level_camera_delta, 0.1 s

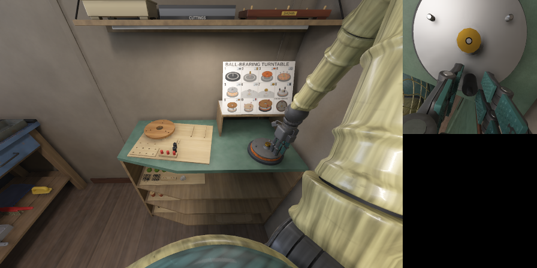R 408 533 525, 0 100 0, 99 0 16, 31. Camera 613, 0 63 78, 100 0 0

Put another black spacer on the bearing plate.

R501494500
